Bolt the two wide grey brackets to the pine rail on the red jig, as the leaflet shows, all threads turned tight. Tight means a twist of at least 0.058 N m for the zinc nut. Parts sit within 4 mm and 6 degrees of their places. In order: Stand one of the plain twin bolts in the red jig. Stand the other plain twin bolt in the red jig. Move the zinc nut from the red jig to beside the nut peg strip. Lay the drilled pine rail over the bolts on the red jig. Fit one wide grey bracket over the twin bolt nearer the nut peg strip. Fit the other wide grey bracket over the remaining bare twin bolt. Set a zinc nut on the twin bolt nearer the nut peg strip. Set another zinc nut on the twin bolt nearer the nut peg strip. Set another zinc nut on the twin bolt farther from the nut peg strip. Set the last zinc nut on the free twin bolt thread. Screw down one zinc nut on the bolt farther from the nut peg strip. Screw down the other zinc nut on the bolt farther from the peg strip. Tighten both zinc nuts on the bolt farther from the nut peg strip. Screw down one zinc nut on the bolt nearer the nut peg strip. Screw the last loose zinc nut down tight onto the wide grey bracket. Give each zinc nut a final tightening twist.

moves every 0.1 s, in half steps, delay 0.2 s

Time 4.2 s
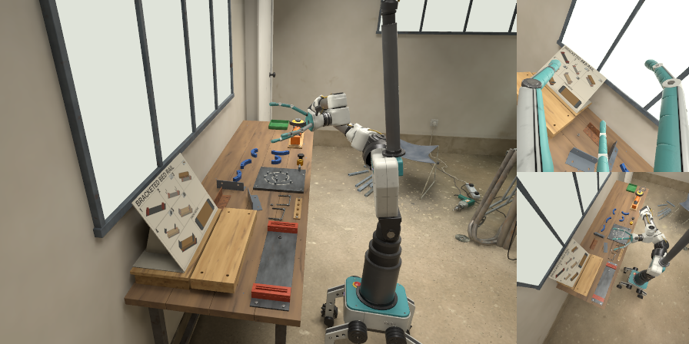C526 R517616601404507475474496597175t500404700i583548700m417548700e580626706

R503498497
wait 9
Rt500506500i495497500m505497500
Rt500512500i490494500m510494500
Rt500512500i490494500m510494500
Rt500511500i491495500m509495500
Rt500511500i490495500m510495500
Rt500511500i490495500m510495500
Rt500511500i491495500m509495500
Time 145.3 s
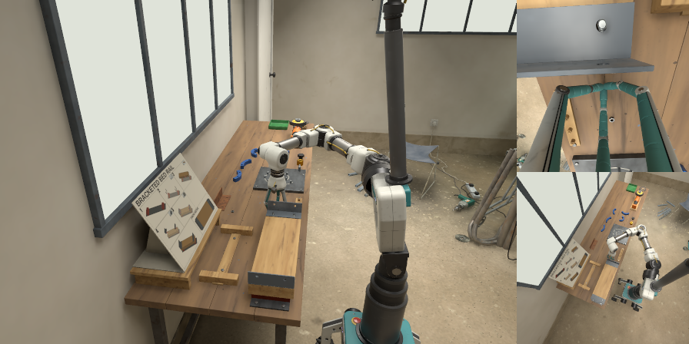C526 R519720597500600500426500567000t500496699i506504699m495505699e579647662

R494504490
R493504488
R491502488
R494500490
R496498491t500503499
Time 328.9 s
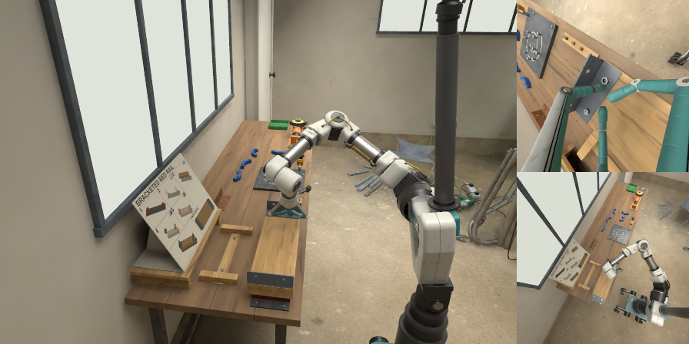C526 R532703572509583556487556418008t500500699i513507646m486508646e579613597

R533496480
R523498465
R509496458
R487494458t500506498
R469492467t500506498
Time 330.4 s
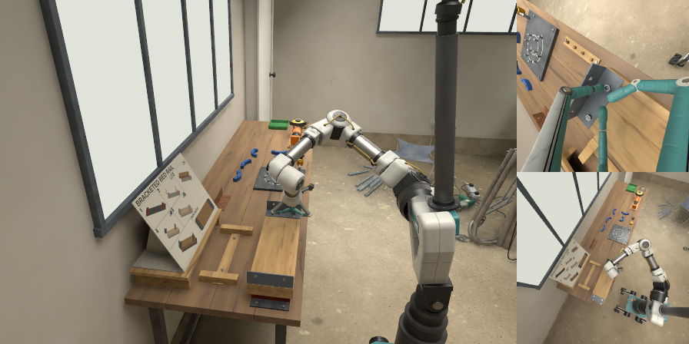C526 R536702572509583556487556418009t500497700i513507646m486508646e581612599

R488494455t500506498
R469494465t500507498
R459496490
R462498518t500499500
R480500536
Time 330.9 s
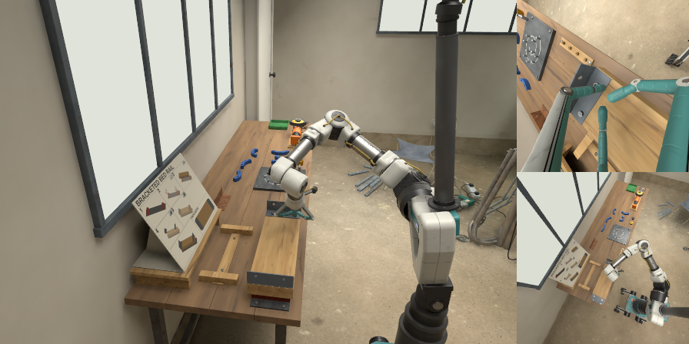C526 R536702566509583556487556418008t500501699i513507646m486508646e577612594

R502500542
R522500532
R534498514
R536498494
R533498480e504494500
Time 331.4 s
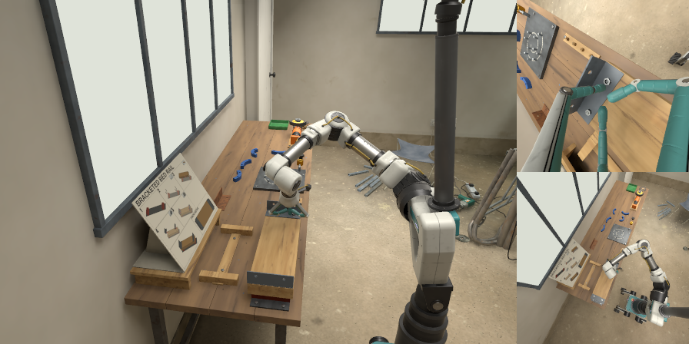C526 R533702572509583555487556418008t500500699i513507646m486508646e579613597

R523496467
R509496458
R488494455t500506498
R469494465t500506498
R459494490t500504499
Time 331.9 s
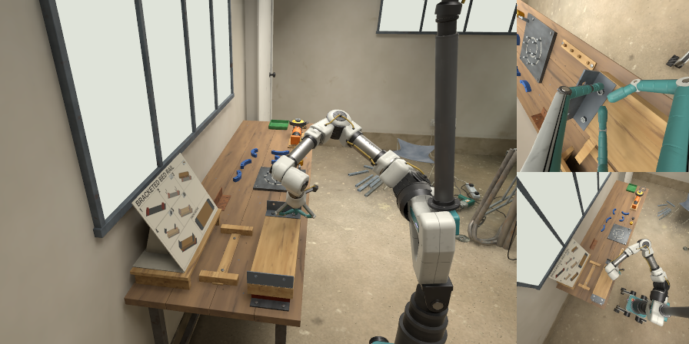C526 R539702569509583556487556418010t500496701i513507646m486508646e579612597

R462498518t500500501
R480500536t500498501
R502500542
R522500532
R534498514
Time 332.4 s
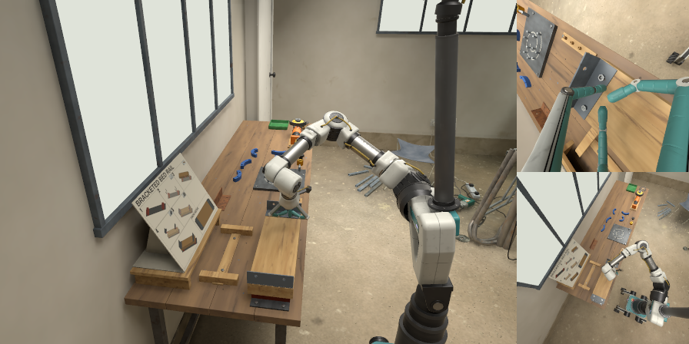C526 R531702569509583556487556418008t500501700i513507646m486508646e577613596

R536498494
R533496480
R523496465e491494489
R509496458t500505498e480494478
R487494458e474496474
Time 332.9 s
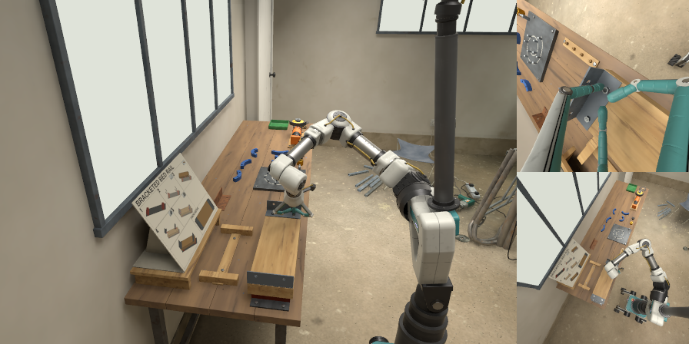C526 R538702571509583556487556418010t500496701i513507646m486508646e580613598

R469494467t500506497e472502473
R460496492t500502499e484504487
R463498515t500499500
R474498521t500498501
hold
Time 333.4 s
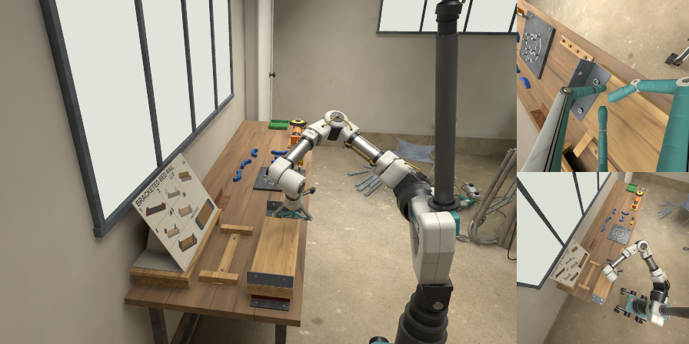C526 R533702566509583556487556418009t500502699i513507646m486508646e576612593

hold
hold
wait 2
R507498512
R514498524
R526500526500502500500
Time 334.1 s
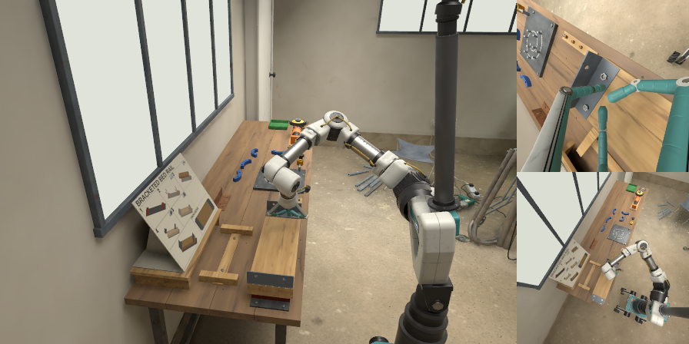C526 R531702568509583556487556418008t500500699i513507646m486508646e576612594

R536498514
R536498494
R535498480
R524496464
R508496456t500505498
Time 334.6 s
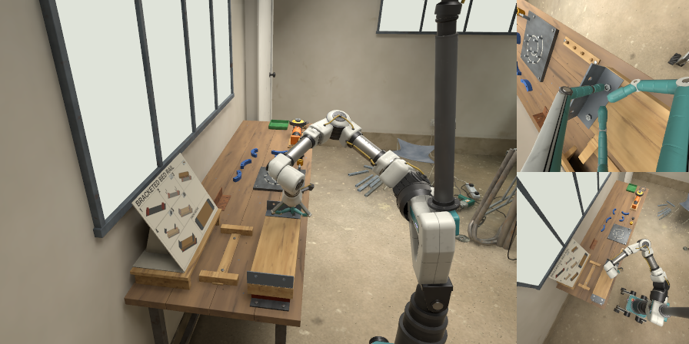C526 R536702572509583555486556418009t500498700i513507646m486508646e580613599

R487494458t500507498
R469494467t500506498
R463496493t500501500
R464498517t500498500
R480500536t500498501e512502513
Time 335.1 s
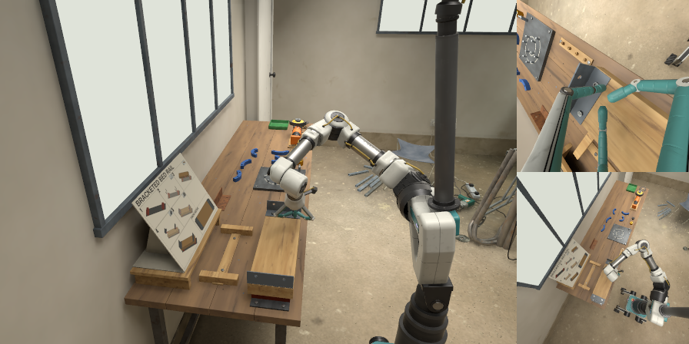C526 R535702565509583556486556419009t500502699i513507646m486508646e575612593

R500500543e525500524
R522498532e528500527
R534498514
R536498494
R535498480
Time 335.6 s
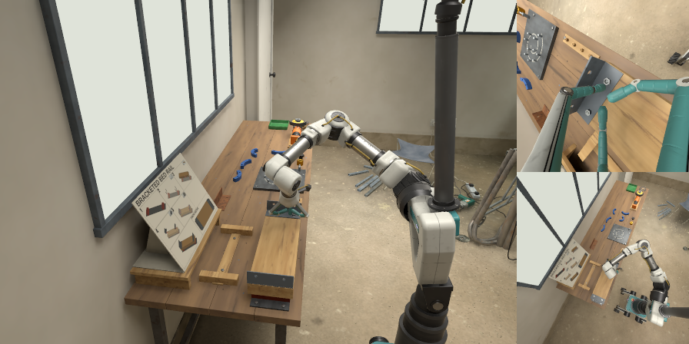C526 R534702572509583555486556418008t500500700i513507646m486508646e580612598

R523496465
R508496456t500505498
R487494456t500506497
R469494467
R463496493t500501500
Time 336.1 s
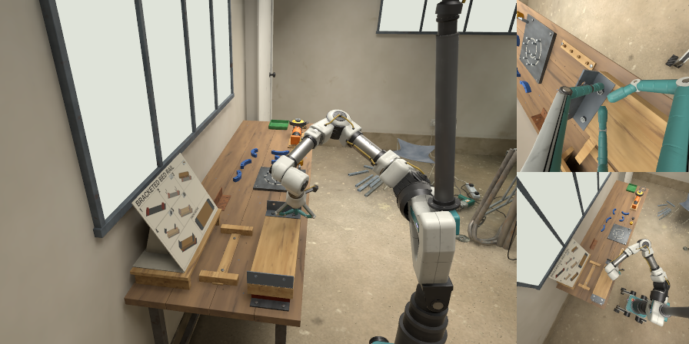C526 R539702569509583555486556418010t500497701i513507646m486508646e579612597

R464498519t500499501
R480500536t500498501
R500500543
R521498530
R534498514
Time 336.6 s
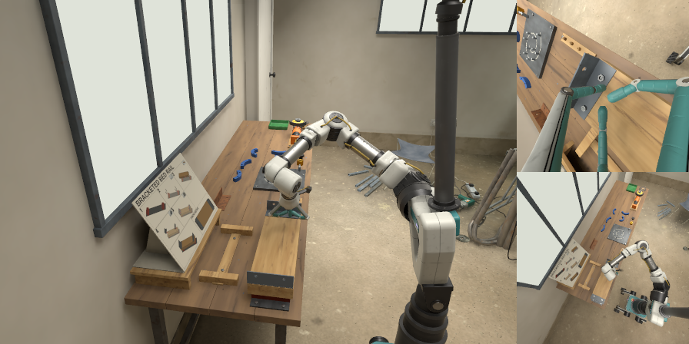C526 R532702569510583555486556418008t500500700i513507646m486508646e577613596

R536498494
R535498480e503492497
R523496465t500503499e490494487
R509496458t500506498e480496478
R487494456
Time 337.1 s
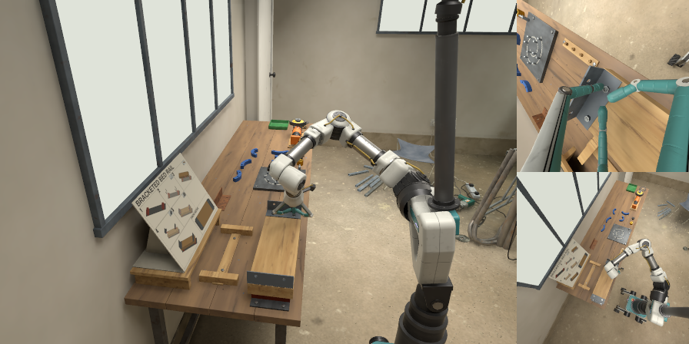C526 R538702571509583556486556419011t500495701i513507646m486508646e580612598

R469494465t500508497
R459496490
R464498517t500499500
R481498538t500498501
R502500542
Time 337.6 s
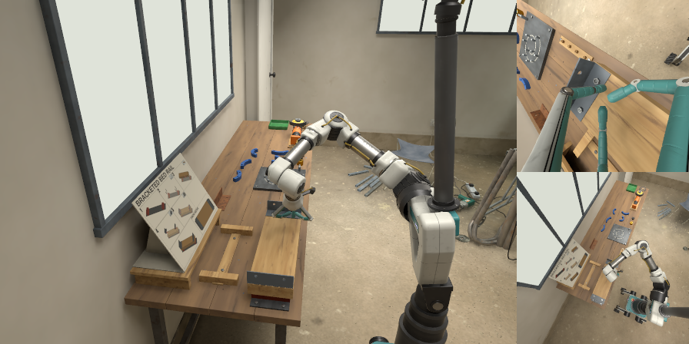C526 R533702565510583556486556419009t500503699i513507646m486508646e575612593

R522498532
R534498514
R536498494
R533498480
R523498465
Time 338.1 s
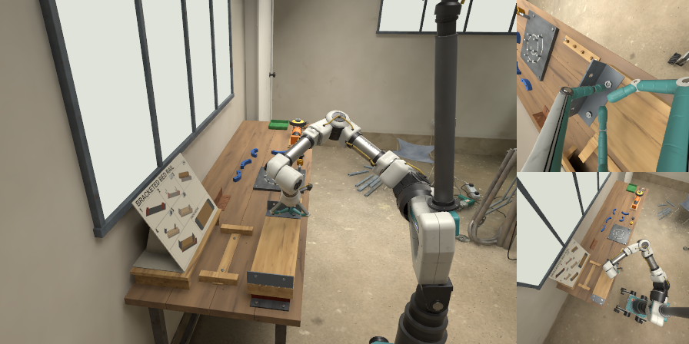C526 R534702572509583555486556418008t500500700i513507646m486508646e580613598

R508496456t500505498
R488494455t500507497e471492466
R469494465t500508497e474496472
R460496492e483502483
R463498515t500499500
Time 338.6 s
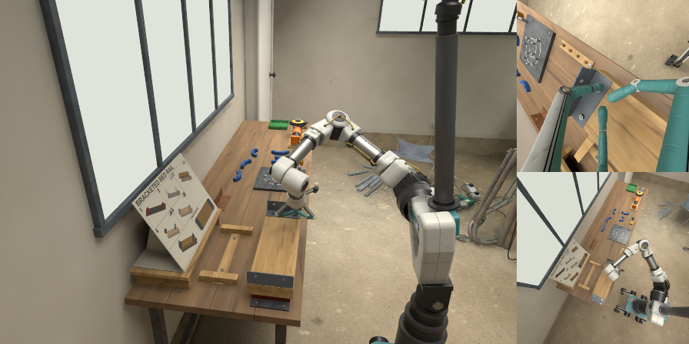C526 R537702566509583556486556419008t500501699i513507646m486508646e576611594

R474498521t500498501
hold
hold
hold
hold
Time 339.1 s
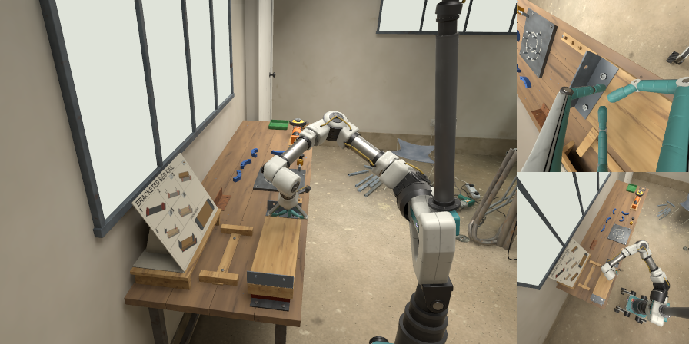C526 R531702568510583555486556418008t500500700i513507646m486508646e576612594

hold
R508498514503498501500
R516500528
R526500528
R534498514
R536498494
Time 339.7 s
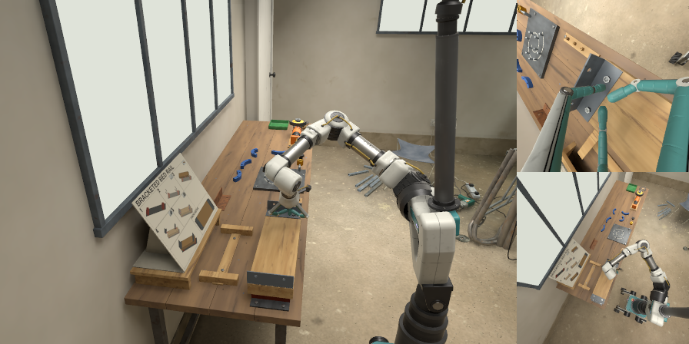C526 R533702572509582556487557419008t500500700i513507646m486508646e578612597

R533498480
R525498466
R511496457t500505498
R488496455t500507497
R469494467t500507497
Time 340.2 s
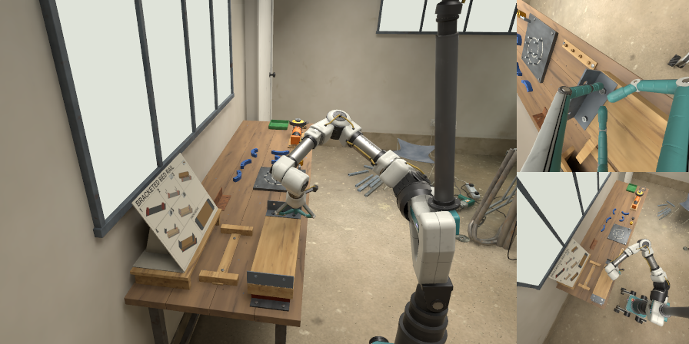C526 R539702569508582556487557419011t500496701i513507646m486508646e579612597

R460496492t500502499
R462496518t500499501e498504501
R480500536t500498501e516502519
R500500543
R522498532
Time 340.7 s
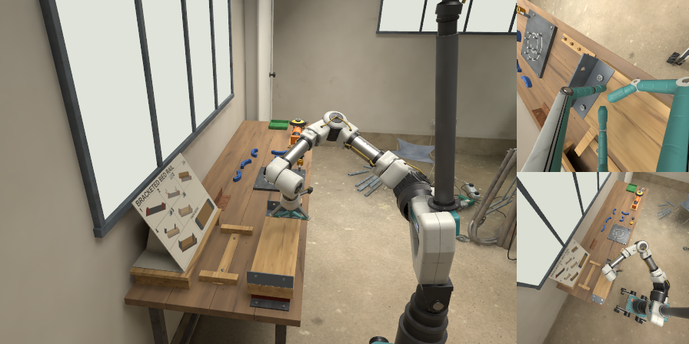C526 R532702567509582556487557419008t500501699i513507646m486508646e575612593

R534498514
R536498494
R533498480
R523498465
R509496458t500505498
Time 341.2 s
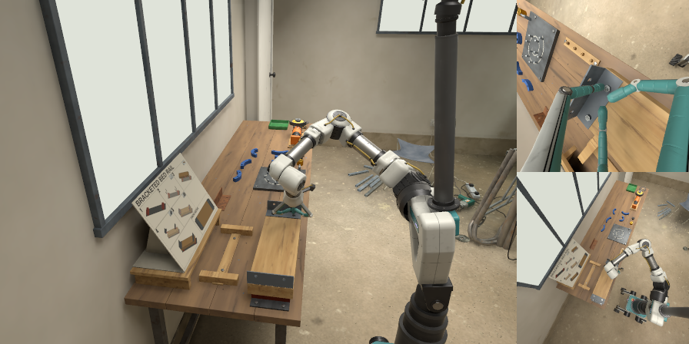C526 R537702572508582556487557419010t500496701i513507646m486508646e580612598

R487496458t500507498
R469496467t500507498
R462496492t500503499
R464496517t500499500
R480498536
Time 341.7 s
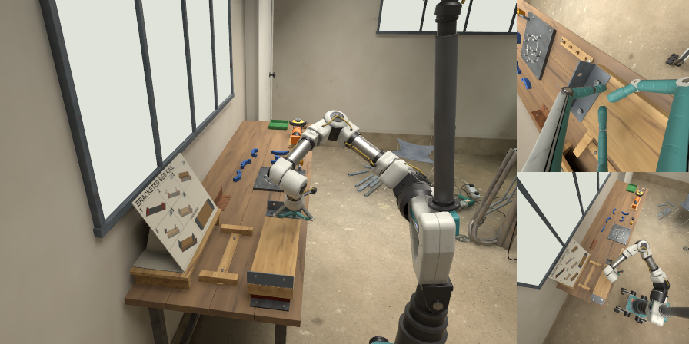C526 R535702565509582556487557419009t500502699i513507646m486508646e576612594

R500500543t500498501
R522500532
R534498514e526494522
R536498494e515494511
R533498480
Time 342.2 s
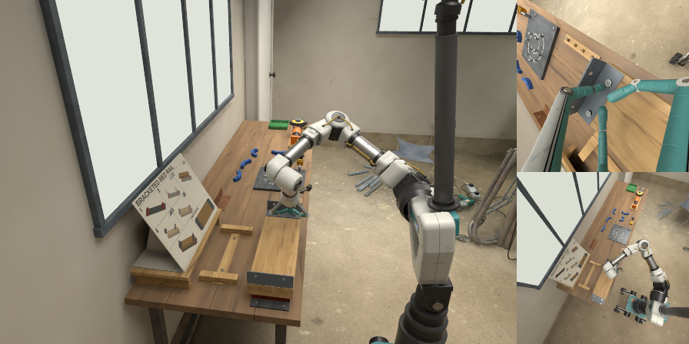C526 R534702572509582556487557419008t500500700i513507646m486508646e578613597

R523498465
R509498458t500505498
R487496458t500506497
R469496467t500506497
R460496492t500502499
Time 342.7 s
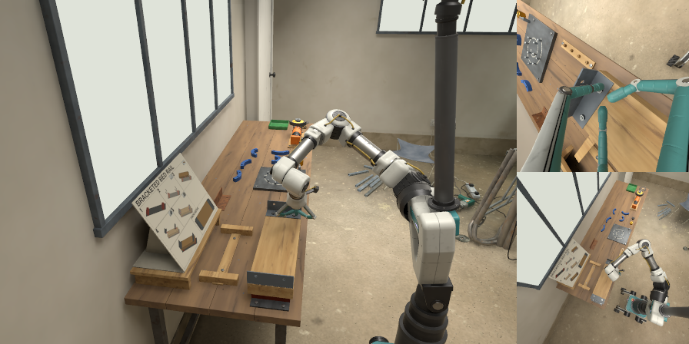C526 R539702567509582556487557419009t500498700i513507646m486508646e579611596

R464496517t500499501
R481498538
R502500542
R522500532
R534498514
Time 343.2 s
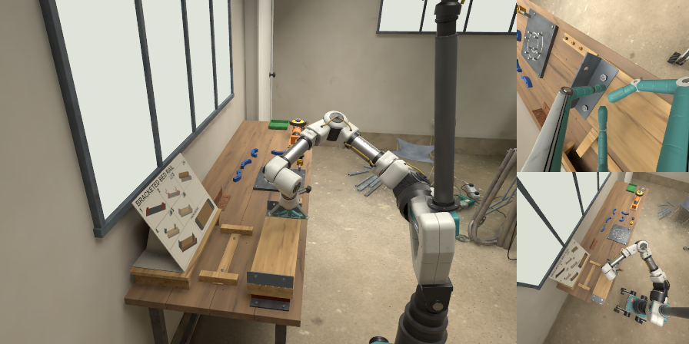C526 R532702570509582556487557419008t500500700i513507646m486508646e577613595

R536498494
R533498480e505494502
R521498466
R509498458t500505498
R487496458t500506498
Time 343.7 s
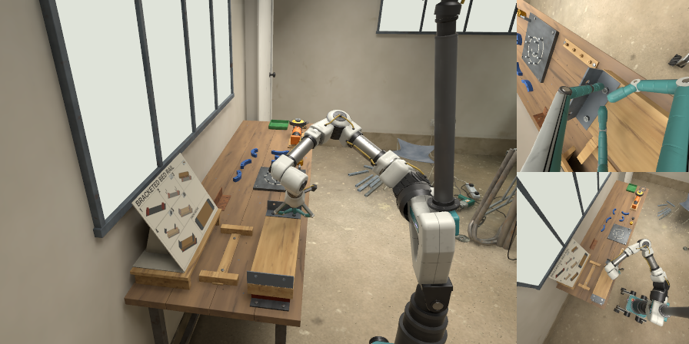C526 R538702570508582556487557419010t500496701i513507646m486508646e580612598

R469496467t500506498
R460494492
R463498515t500499500
R474498521
hold
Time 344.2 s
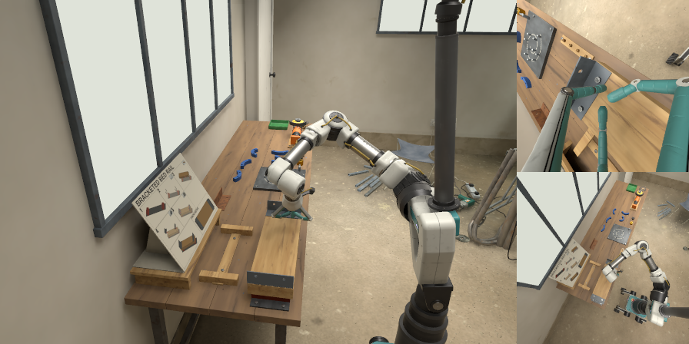C526 R533702566509582556487557419009t500502699i513507646m486508646e575612593

hold
hold
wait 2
R508498514
R516500528498500501500
R526500528
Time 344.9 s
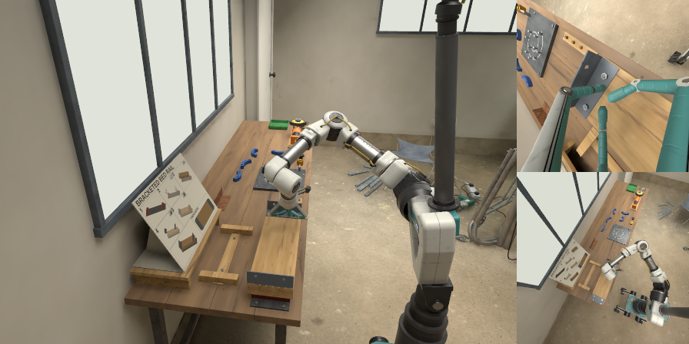C526 R531702568509582556487557419008t500500699i513507646m486508646e576612594

R534498514
R536498494
R533498480
R523498467e490494487
R510498460t500504499
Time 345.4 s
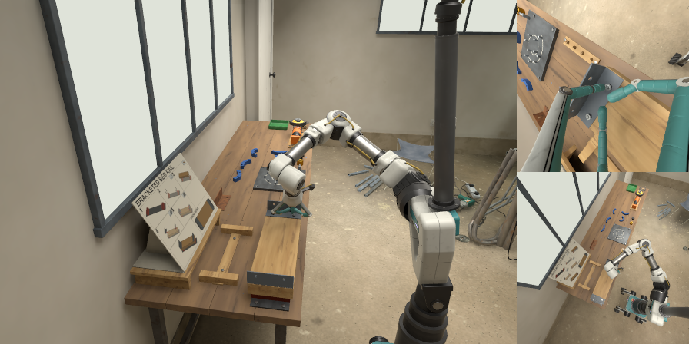C526 R536702572508583556487556418009t500498700i513507646m486508646e580613599

R488498460t500505499
R470496469
R460496492t500502500
R462498518t500499500
R480500536500500500500
